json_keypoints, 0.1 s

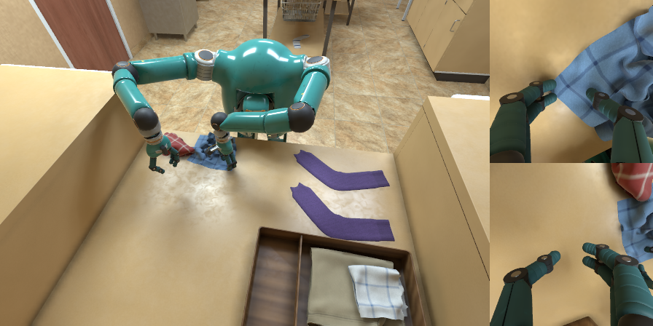R 485 -277 136, 0 0 -100, -87 49 0, 33, tips 0 -25 145, 12 25 147, -12 25 146. L 334 -93 21, 0 0 -100, -71 -71 0, 45, tips 0 31 146, 12 -30 147, -12 -30 147. Base. Camera 1015 179 878, -62 -17 -77, -21 98 -5
{"right": {"points": [485.1, -277.6, 255.9, 507.8, -290.3, 135.8, 461.7, -264.3, 136.0], "thumb": [0.0, -25.3, 145.4], "index": [11.5, 24.7, 146.5], "middle": [-11.5, 24.7, 146.4]}, "left": {"points": [333.7, -92.9, 141.3, 311.1, -115.6, 21.2, 356.8, -70.0, 21.4], "thumb": [0.0, 31.3, 145.7], "index": [11.5, -30.5, 146.7], "middle": [-11.5, -30.1, 146.5]}, "base": [0.0, 0.0, 0.000]}

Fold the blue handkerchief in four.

{"right": {"points": [485.3, -277.7, 255.6, 507.8, -290.3, 135.5, 461.9, -264.4, 135.7], "thumb": [0.0, -25.6, 145.4], "index": [11.5, 24.0, 146.1], "middle": [-11.5, 24.0, 146.0]}, "left": {"points": [333.8, -92.9, 139.3, 311.1, -115.6, 19.2, 356.8, -70.0, 19.3], "thumb": [0.0, 31.0, 145.7], "index": [11.5, -30.3, 146.7], "middle": [-11.5, -30.2, 146.5]}}
